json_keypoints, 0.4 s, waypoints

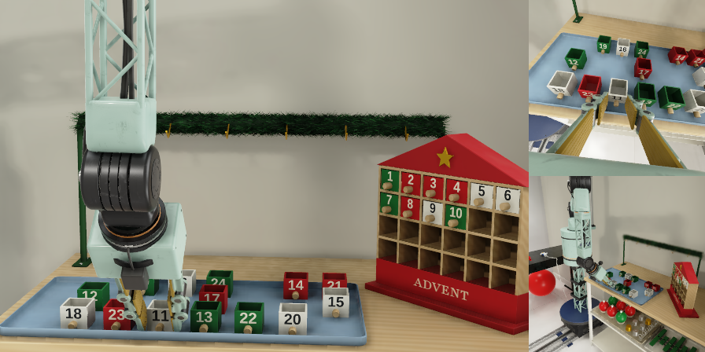R 582 -127 38, 1 67 -75, 100 -2 0, 43. Base. Camera 796 -1362 448, -4 99 -15, 100 4 1
{"arm": {"points": [580.5, -206.7, 127.7, 550.7, -126.1, 38.3, 613.5, -127.4, 38.3]}, "base": [0.0, 0.0, 0.000]}

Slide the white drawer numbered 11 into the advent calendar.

{"arm": {"points": [581.8, -214.5, 165.3, 556.9, -134.0, 75.8, 610.0, -135.1, 75.8]}, "base": [0.0, -0.2, 0.000]}
